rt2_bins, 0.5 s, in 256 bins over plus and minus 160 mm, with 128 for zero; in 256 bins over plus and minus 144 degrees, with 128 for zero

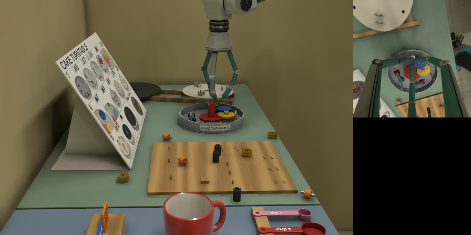R 312 -554 68, 0 0 -100, -27 96 0, 30, tips 0 -21 200, 18 11 200, -18 10 199. Base. Camera 910 558 459, -36 -87 -35, -92 38 -1

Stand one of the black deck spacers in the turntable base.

0 141 154 148 128 128 128 194 128 124 128 132 130 128 124 131 128 128 128 128
